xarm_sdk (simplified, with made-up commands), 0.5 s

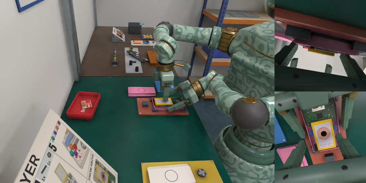R 494 -173 868, -7 3 -100, 32 95 1, 67. L 477 -157 830, 82 -27 -51, 31 95 0, 94. Base. Camera 890 416 1338, -34 -76 -56, -92 39 4
right.set_servo_cartesian([493.7, -173.3, 867.5, 179.3, -4.2, 161.5])
right.set_gripper_position(519)
left.set_servo_cartesian([476.9, -157.3, 829.9, -179.8, 59.7, 162.0])
left.set_gripper_position(724)
base.move(0.0, 0.0, 0.0)

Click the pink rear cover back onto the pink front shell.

right.set_servo_cartesian([535.7, -279.9, 864.9, 179.9, 0.2, 161.6])
left.set_servo_cartesian([510.5, -108.1, 876.5, -180.1, 55.0, 161.4])
